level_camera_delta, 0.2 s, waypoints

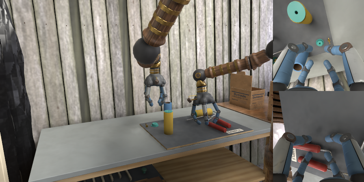R 411 447 1200, 11 97 -22, 32 18 93, 65, tips 0 -42 178, 42 0 179, -1 42 178, -43 0 179. L 105 327 1240, 1 100 -1, -69 0 -72, 56, tips 0 38 179, 38 0 179, 0 -38 179, -38 0 179. Base. Camera 491, -1 20 98, 100 4 0

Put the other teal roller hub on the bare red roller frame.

R488501492500500501501t500500500i501500500m500500500r502500500 L491540516501483501499t500500500i499500500m500501500r501500500 B500500500
